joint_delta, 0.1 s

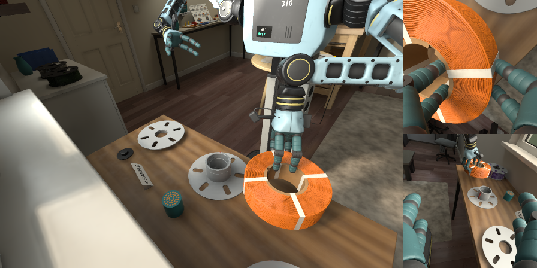R joints 18 130 -51 123 19 68 129, 333 -307 301, 23 93 -29, 96 -17 23, 112, tips 19 -66 131, 19 66 131, -19 66 131, -19 -66 131. L joints 53 54 -64 116 -131 92 -93, 484 226 116, 30 19 -93, -79 -49 -36, 51, tips 19 34 130, 19 -33 131, -19 -34 131, -19 34 131. Torso joints 716. Camera 847 344 478, -52 -61 -60, -71 70 -9

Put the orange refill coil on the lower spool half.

R501501498501500500499500 L513500481540506453372486t500470491i500543481m500544481r500455481
